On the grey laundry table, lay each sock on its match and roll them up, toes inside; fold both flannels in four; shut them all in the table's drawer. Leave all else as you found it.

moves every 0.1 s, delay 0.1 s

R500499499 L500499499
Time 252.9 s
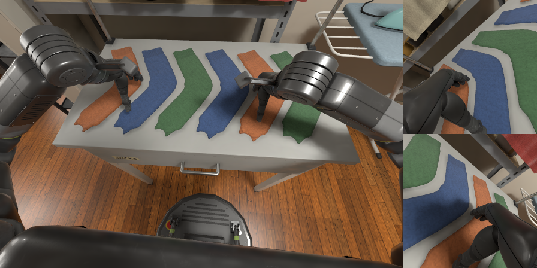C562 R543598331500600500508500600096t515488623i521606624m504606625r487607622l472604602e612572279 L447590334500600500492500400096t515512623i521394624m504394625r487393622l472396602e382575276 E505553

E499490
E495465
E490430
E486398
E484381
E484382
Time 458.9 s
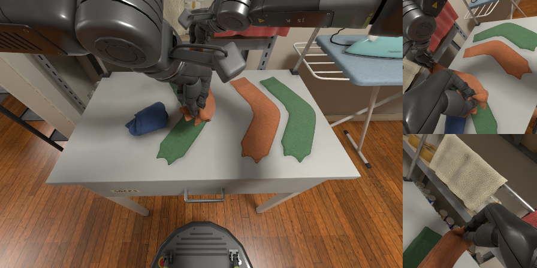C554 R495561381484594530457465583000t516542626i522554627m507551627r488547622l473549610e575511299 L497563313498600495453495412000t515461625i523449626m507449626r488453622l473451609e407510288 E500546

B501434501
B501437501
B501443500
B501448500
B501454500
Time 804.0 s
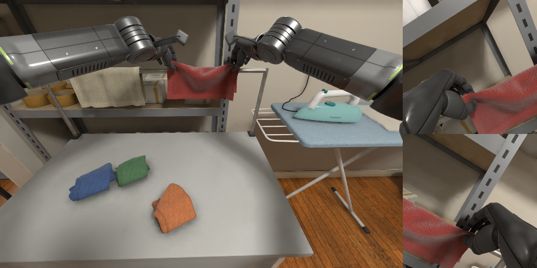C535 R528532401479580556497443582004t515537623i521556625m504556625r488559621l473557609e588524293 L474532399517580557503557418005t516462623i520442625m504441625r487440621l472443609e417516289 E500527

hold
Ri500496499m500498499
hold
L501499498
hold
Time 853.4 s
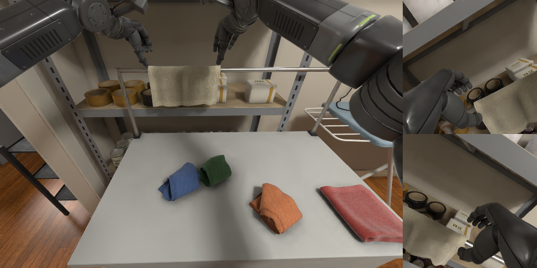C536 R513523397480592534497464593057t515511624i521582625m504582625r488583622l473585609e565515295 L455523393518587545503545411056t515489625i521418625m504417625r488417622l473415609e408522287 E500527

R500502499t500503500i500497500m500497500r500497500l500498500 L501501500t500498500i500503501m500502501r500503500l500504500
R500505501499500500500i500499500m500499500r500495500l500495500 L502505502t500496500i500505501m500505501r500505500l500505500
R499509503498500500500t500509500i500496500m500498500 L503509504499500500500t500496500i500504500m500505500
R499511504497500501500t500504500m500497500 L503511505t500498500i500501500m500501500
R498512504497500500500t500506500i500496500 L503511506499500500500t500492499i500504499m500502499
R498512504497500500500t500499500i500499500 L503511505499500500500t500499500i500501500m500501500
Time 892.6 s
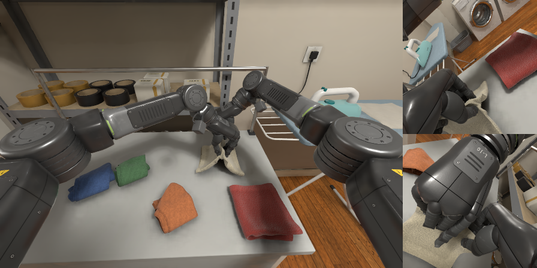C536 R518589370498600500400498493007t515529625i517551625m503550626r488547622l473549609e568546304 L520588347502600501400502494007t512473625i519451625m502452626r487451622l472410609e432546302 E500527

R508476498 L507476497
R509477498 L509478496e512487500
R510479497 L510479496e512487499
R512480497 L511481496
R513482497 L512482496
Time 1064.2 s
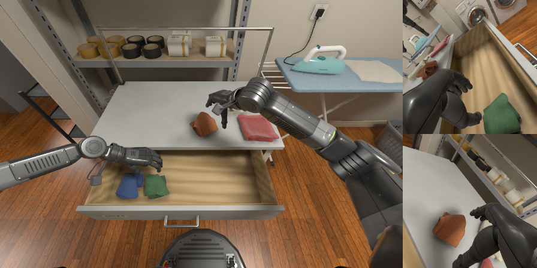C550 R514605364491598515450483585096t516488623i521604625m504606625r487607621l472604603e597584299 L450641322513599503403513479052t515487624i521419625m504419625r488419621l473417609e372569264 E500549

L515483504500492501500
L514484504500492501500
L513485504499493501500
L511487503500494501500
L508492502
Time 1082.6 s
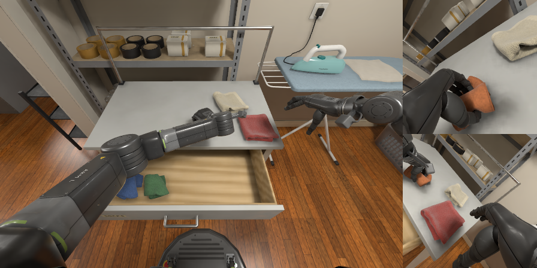C550 R588601354488597521453476585096t516488623i521604625m504606625r487607621l472604603e635561253 L504633376488596524542527413042t515483624i521427625m504427625r488428622l472429609e449588306 E500549

L498500502504500502500t500495500i500505500m500505500r500505500l500505500
L498500502505500502500t500494500i500505500m500505500r500505500l500505500
L498500502506500503500t500494500i500506500m500505500r500505500l500505500e503498501
L498500501507500503500t500494500i500506500m500506500r500505500l500505500
L497501502508500504500t500494500i500507500m500506500r500505500l500505500
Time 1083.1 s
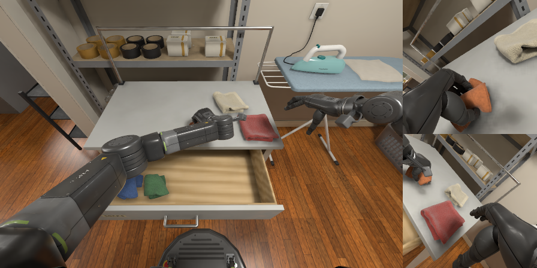C550 R588601354488597521453476585096t516488623i521604625m504606625r487607621l472604603e635561253 L503633378485594531541535416029t515478625i521433626m504434626r488435622l472437609e449588306 E500549

R499499500 L497501502508500504500t500493499i500507499m500506499r500505500l500505500
L497501501506500503500t500492499i500508499m500507499r500506500l501505500
Lt500498499i500508499m500506499r500506500l501505500
L498501500502500501500i500508499m500506499r500506499l500505500
Li500509499m501507499r500506499l500505500
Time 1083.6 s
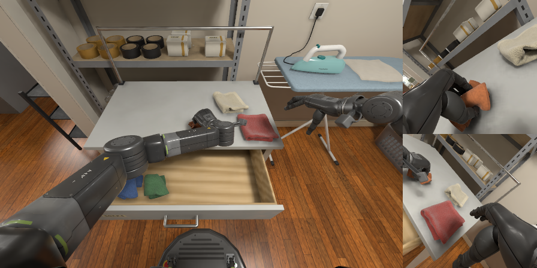C550 R588601355488597521453476585096t516488623i521604625m504606625r487607621l472604603e635561253 L502633379480589540539545420020t515474625i521439626m503440626r488443622l472445609e450589306 E500549

Li500503499r500506499l500505500
Lm500507499r500506500
Li500504499m500502499l500501500
Lt500490499i499510498m500503498l500499500
Lt501483496i499513496m501505497
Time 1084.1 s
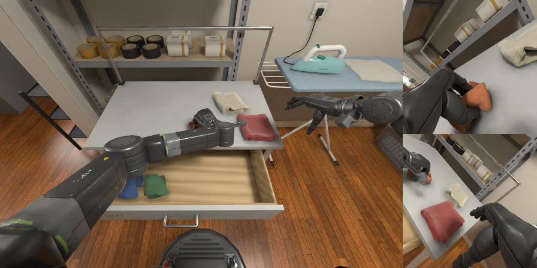C550 R588601355488597521453476585096t516488623i521604625m504606625r487607621l472604603e635561253 L502633379479589542538546420019t516476624i521441627m504444627r487449623l472451609e450589306 E500549

Lt501478495i499515495m501508497r501503499l501500500
Li499515495r501504499
Li499514495m500507497l500501500
Lt501479494i499515495m500508497r501505498
Lt501478494
Li498515495m500508497
Lm500509497
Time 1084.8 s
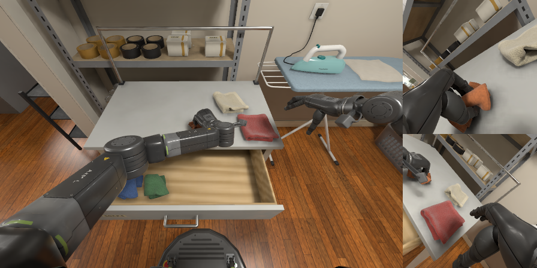C550 R588601355488597521453476585096t516488623i521604625m504606625r487607621l472604603e635561253 L502633379479589542538546420015t516475625i522444627m504445626r487450623l472451610e450589306 E500549

Lt501477494i498516495
Lm501509496
L499499499t501476493i498516494
L499496499t501475493m501509496
L499492499
L499489498
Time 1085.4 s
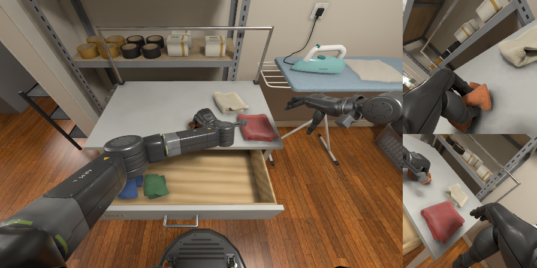C550 R588601355488597521453476585096t516488623i521604625m504606625r487607621l472604603e635561253 L502632379479589542538546420014t516475625i523446627m504446627r487450623l472451610e450588306 E500549

L499486497499500499500
L499484497499501499500
L498483496499502499500
L499483496499503500500
L499483495499503500500
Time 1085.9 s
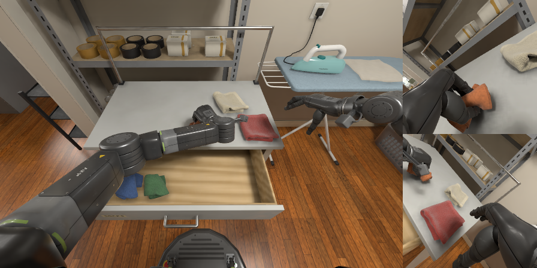C550 R588601355488597521453476585096t516488623i521604625m504606625r487607621l472604603e635561253 L502627378481589540538545419014t516475625i522446627m504447627r487451623l472451610e448587307 E500549

L499484494499503500500e492491504
L498485493499503499500
L498485493499503499500
L498486493498503499500
L499487492
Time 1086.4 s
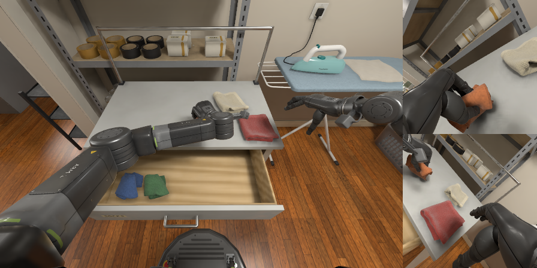C550 R588601355488597521453476585096t516488623i521604625m504606625r487607621l472604603e635561253 L502620376483590539534543416014t516475625i522446627m504447627r487451623l472451610e443583308 E500549

L499489493499502500500
L499491494499502500500
L499493496
hold
hold
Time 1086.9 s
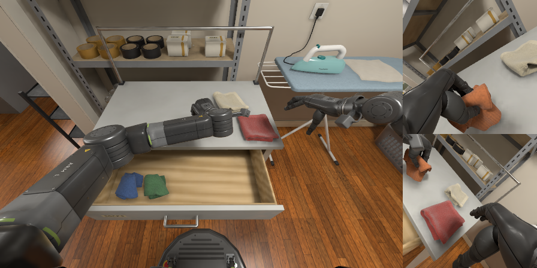C550 R588601355488597521453476585096t516488623i521604625m504606625r487607621l472604603e635561253 L502615373485591538531541414013t516475625i522446627m504447627r487451623l472451610e441582309 E500549

hold
hold
hold
hold
hold
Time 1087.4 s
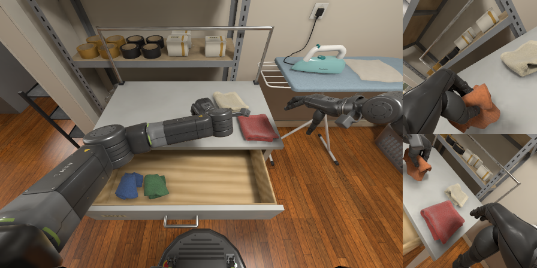C550 R588601355488597521453476585096t516488623i521604625m504606625r487607621l472604603e635561253 L502615373485591538531541414013t516475625i522446627m504447627r487451623l472451610e441582309 E500549

hold
hold
hold
hold
hold
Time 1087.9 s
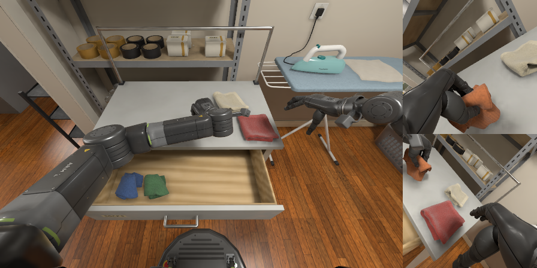C550 R588601355488597521453476585096t516488623i521604625m504606625r487607621l472604603e635561253 L502615373485591538531541414013t516475625i522446627m504447627r487451623l472451610e441582309 E500549

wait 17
L499496496500503500500
L500494493500506500500
L500492491499508499500
L500492491498509499500
L500491490498510500500m501508496
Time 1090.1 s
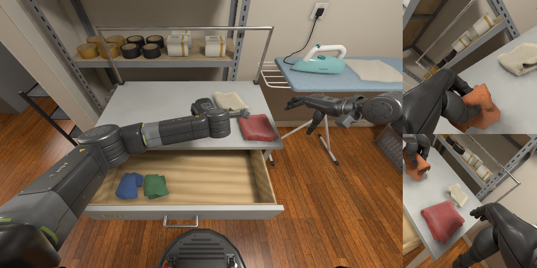C550 R588601355488597521453476585096t516488623i521604625m504606625r487607621l472604603e635561253 L503613371489592538525540412013t517475625i522446627m504447627r488451623l472451610e438582309 E500549

L500490489499511500500
L501490487498511500500
L501491487498511499500e484493500
L502492486498512499500
L501494486498513500500
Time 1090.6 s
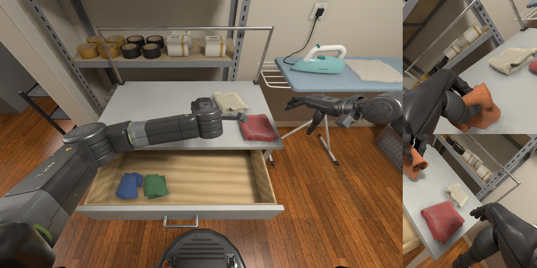C550 R588601355488597521453476585096t516488623i521604625m504606625r487607621l472604603e636561253 L504610365496593537509537407013t518475625i522446627m504448626r488451622l472451610e430580309 E500549

L501495485498514500500r500503498
L502496485498515500500
L502498484498515500500
L502499483499515500500
L503500482499516500500
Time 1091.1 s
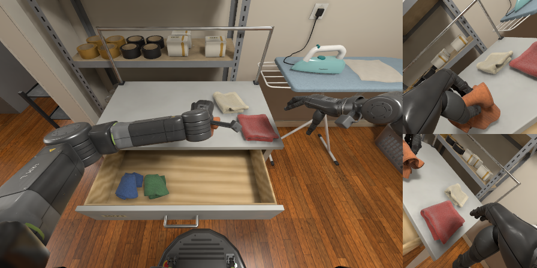C550 R588601355488597521453476585096t516488623i521604625m504606625r487607621l472604603e636561253 L506608358504594534486534407013t519475625i522446627m504448626r487452621l472451610e422578307 E500549

L503501482499516500500e483496496
L503501482499516500500e483495496
L503501482500516500500e484495496
L504501481500517500500
L504502481499517500500
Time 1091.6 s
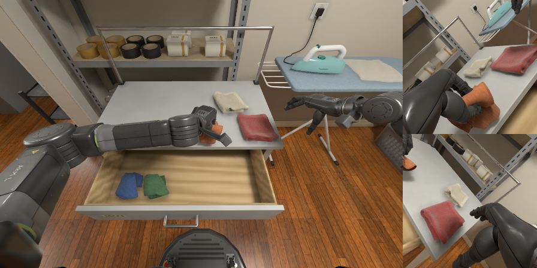C550 R588601355488597521453476585096t516488623i521604625m504606625r487607621l472604603e636561253 L508609350512594531462533413012t520475625i522446627m504448626r487453621l472451610e414577305 E500549

L504502481499518500500
L504502481499517500500
L504502481499517500500
L505503481499517500500i498515494
L505504481499518500500
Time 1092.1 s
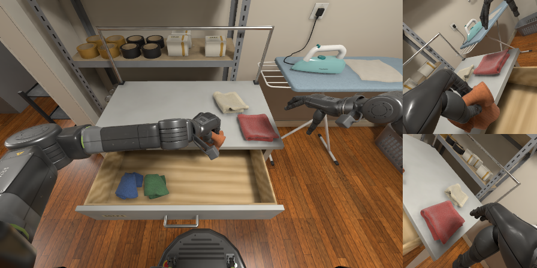C550 R588601355488597521453476585096t516488623i521604625m504606625r487607621l472604603e636561253 L511610341520595524439531427012t521474625i522446627m504449626r487453621l472451610e408575302 E500549

L505504482500517500500e492490499
L505505482500517500500
L505506482500517500500
L506509481500517500500
L507511481500516500500
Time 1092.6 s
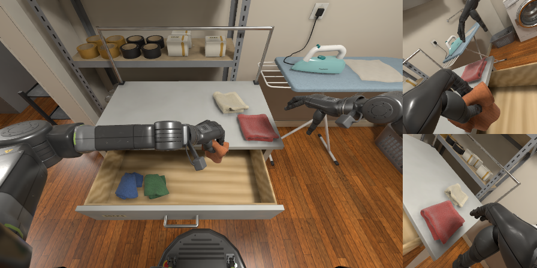C550 R588601355488597521453476585096t516488623i521604625m504606625r487607621l472604603e636561253 L514613332525595518421531447012t521475625i523447627m504449626r487453621l472451610e404571302 E500549

L507514482500516500500
L507515483499516500500
L507516484499516500500
L506517485500515500500
L505518487500514500500
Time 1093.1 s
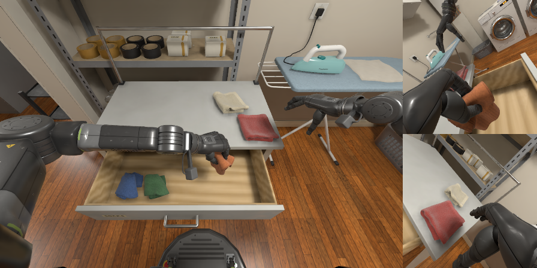C550 R588601355488597521453476585096t516488623i521604625m504606625r487607621l472604603e636561253 L518621324529595510410530469012t522475625i523447627m505449626r487453621l472451610e405568303 E500549

L503518490500514500500
L503518492500512500500
L501520494500510500500
L501522494500508500500
L501523495500508500500
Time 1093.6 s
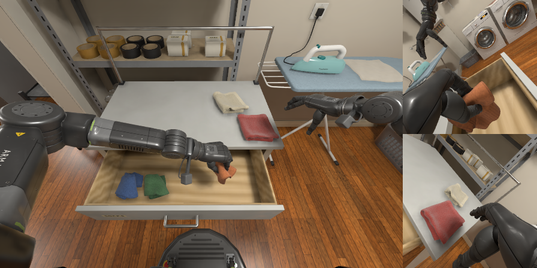C550 R588601355488597521453476585096t516488623i521604625m504606625r487607621l472604603e636561253 L520631319530595504406530487012t522475625i523447627m505449626r487453621l472451610e410562307 E500549

L501524495500507500500
L501523497500506500500
L500523498500506500500
L499519499501505500500
L499512499501504500500
